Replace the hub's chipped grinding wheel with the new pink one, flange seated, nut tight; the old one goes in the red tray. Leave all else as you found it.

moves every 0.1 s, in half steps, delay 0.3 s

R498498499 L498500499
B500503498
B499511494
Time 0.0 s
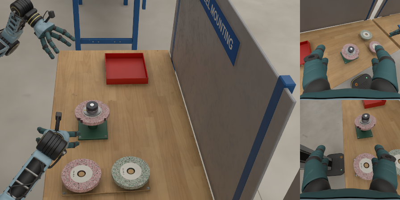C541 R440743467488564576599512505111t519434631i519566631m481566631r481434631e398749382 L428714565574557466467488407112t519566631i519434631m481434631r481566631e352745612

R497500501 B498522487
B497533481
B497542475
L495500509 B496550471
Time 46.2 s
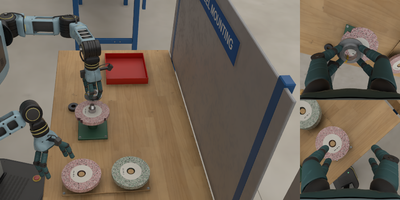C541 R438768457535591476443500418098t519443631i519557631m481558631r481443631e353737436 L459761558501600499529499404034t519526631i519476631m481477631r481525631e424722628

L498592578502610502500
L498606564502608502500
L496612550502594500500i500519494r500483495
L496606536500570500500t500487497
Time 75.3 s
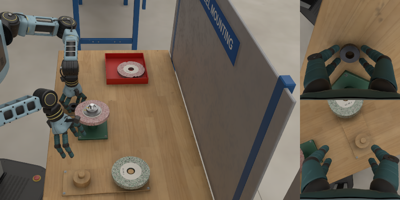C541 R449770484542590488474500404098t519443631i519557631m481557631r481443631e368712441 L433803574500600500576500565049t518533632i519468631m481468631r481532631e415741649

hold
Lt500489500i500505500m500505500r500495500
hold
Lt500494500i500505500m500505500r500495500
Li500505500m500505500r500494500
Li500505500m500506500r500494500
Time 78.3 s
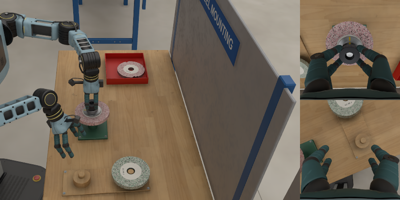C541 R449770484542590488474500404098t519443631i519557631m481557631r481443631e368712441 L459770543500600500490500600031t519523631i519475631m481475631r481522630e425725611

Lm501513496r501489497
Lt499491497i501513496m501514496r501489497
Li501513496m501514496r501489497
Li501513496m501514496r501489497
hold
Lt499490497i501514496m501515495r501488496
Li501514496m501515495r501487496
L498498500500514500500t499488497i501517495m501517495r501485496
L498498500500534500500i501517494m501518494r501484495
L498498500500566500500i501517494m501518494r501484495
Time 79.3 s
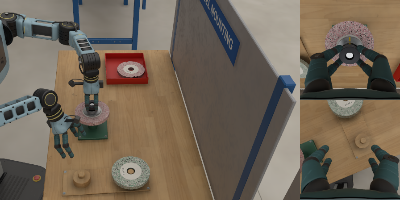C541 R449770484541590488473500404098t519443631i519557631m481557631r481443631e368712441 L459770543500600500490500599030t519522630i519476630m481475630r481522630e425725612

L498498502500600500500i501517494m501518494
L496498502500624500500
L496498502500634500500
L496498502500638500500
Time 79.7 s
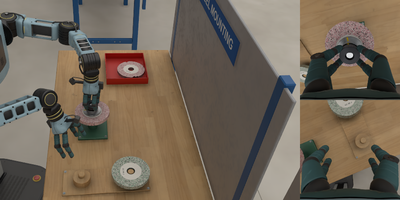C541 R449770484542590488474500404098t519443631i519557631m481557631r481443631e368712441 L459770543500600500526500597030t519522631i519476630m481476630r481522630e425725611

L496498502500638500500
L496498502500638500500
L496498502500638500500
L496498502500638500500
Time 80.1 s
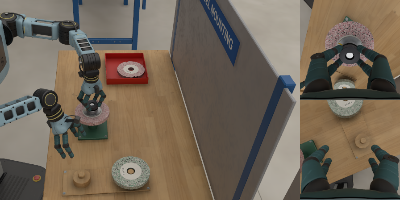C541 R449770484541590488474500404098t519443631i519557631m481557631r481443631e368712441 L459770543500600500589500545030t519522631i519476630m481476630r481522630e425724611

L496498502500638500500
L496498502500638500500
L496498502500640500500
L496498504500640500500
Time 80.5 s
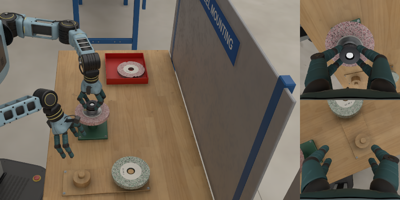C541 R449770484541590488474500404098t519443631i519557631m481557631r481443631e367712441 L459770543500600500592500462030t519522631i519476630m481476630r481522630e425724612

L496498504500638500500
L496498504500638500500i501516495m501517495r501484495
L496498504500638500500
L498498504500638500500
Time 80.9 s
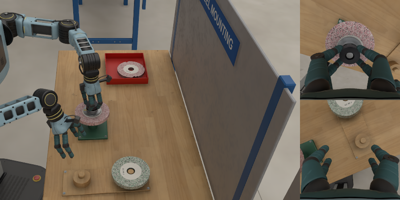C541 R449770484541590488473500404098t519443631i519557631m481557631r481443631e367712441 L459770543500600500531500405030t519523631i519476630m481476630r481522630e425723612

L498498504500638500500
L498498504500638500500t499487496i501517495m501517494r501484495
L498498504500638498500
L498498504500638498500i501517495m501517494r501484495
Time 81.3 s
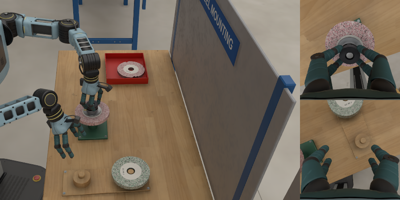C541 R449770484542590488473500404098t519443631i519557631m481557631r481443631e367712441 L459770543500600500448500415030t519522631i519476630m481476630r481522630e425723612

L498498504500638500500i501517494m501518494r501484494
L498498502500638500500i501517494m501518494r501484495
L498498502500638500500i501517494m501518494r501484495
L498498502500640500500i501517494m501518494r501484495
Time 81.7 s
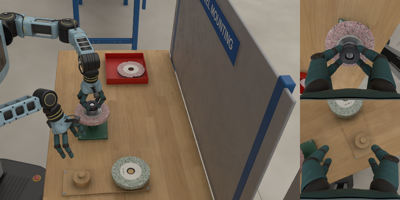C541 R449770484542590488473500404098t519443631i519557631m481557631r481443631e368712441 L459771543500600500401500484030t519522631i519476630m481476630r481522630e425722612

L498498502500640500500i501517494m501518494r501484495
L498498502500612500500i501517494m501518494r501484495
L498498502500566500500i501517494m501518494r501484494
Li501517494m501518494r501484494
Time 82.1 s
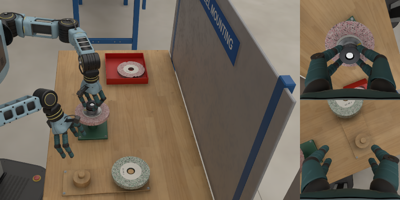C541 R449770484541590488474500404098t519443631i519557631m481557631r481443631e368712441 L459771543500600500424500565030t519522631i519476630m481476630r481522630e425722612

Li501517494m501518494r501484495
Li501517494m501518494r501485495
Li501517494m501518494r501485495
Lt500494499i501509498m501509498r501492498
